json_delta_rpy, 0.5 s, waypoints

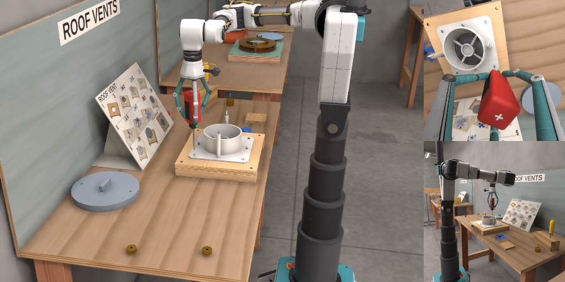R 460 33 197, 0 -1 -100, 63 78 -1, 37, tips 0 -20 196, 23 13 198, -24 14 199. Base. Camera 63 1518 850, 20 -88 -43, -98 -22 0

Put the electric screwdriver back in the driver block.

{"arm": {"position": {"x": -2.5, "y": -3.3, "z": -6.5}, "rotation": {"roll": 1.3, "pitch": -1.1, "yaw": 0.0}, "grip": 0.31, "thumb": {"thumb_x": 0.0, "thumb_y": 31.0, "thumb_z": -11.0}, "index": {"index_x": -64.9, "index_y": -28.1, "index_z": -42.0}, "middle": {"middle_x": 67.0, "middle_y": -30.0, "middle_z": -43.0}}, "base": {"forward": 0.0, "left": 0.2, "turn_left": 0.0}}
